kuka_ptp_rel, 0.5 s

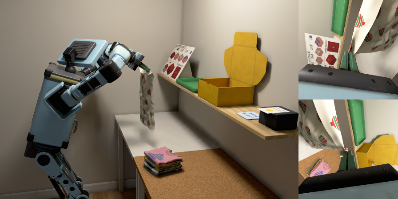R joints 145 30 -90 100 -107 84 -20, 560 -114 1350, 82 0 -58, 58 1 82, 1. L joints 131 32 -72 102 64 -95 -26, 558 141 1349, 82 0 -57, -57 1 -82, 3. Torso joints 469. Base. Camera 109 -1906 1636, 24 94 -25, 97 -25 1

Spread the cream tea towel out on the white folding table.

R: GRIP(0.0)
L: GRIP(5.5)
SET_base({forward -7.1, left 22.0, turn_left 0.03})
